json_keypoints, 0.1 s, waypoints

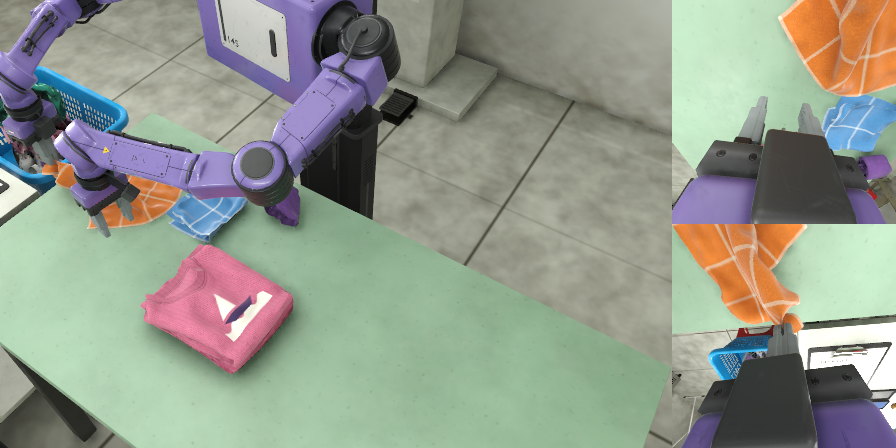R 496 -280 917, 0 0 -100, 98 22 0, 2. L 499 -54 880, 0 0 -100, -100 -1 0, 46. Base. Camera 815 829 1835, -48 -43 -76, -66 75 0
{"right": {"points": [496.1, -280.0, 1036.6, 485.1, -282.8, 916.6, 506.5, -277.9, 916.6]}, "left": {"points": [499.7, -53.9, 1000.2, 465.9, -54.6, 880.3, 532.3, -54.2, 880.0]}, "base": [0.0, 0.0, 0.000]}

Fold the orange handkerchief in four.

{"right": {"points": [503.8, -285.9, 1021.4, 493.7, -288.2, 901.4, 513.1, -283.6, 901.4]}, "left": {"points": [499.6, -67.7, 999.0, 467.1, -61.5, 879.0, 532.5, -73.3, 879.1]}, "base": [0.0, 0.0, -0.001]}
